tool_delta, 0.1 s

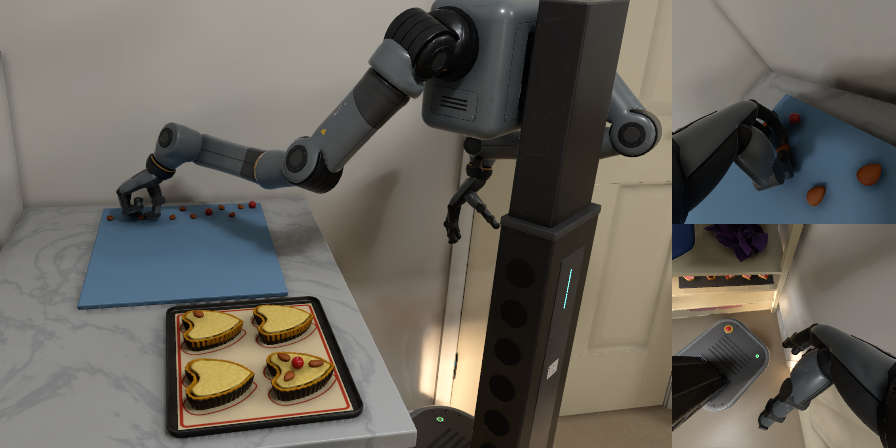R 365 650 1562, 37 84 -39, -75 52 41, 96, tips 17 -13 122, 29 106 123, 6 107 125, -18 107 121. L -420 602 1447, 1 100 0, 99 -1 -12, 1, tips 17 -33 107, 25 -56 109, 6 -44 67, -13 -40 59. Base. Camera 1432, 1 38 92, 100 -4 0

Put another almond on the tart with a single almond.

R500500500 L498501484500500500499t501497499i500504498m500499499r500499499 B500500500
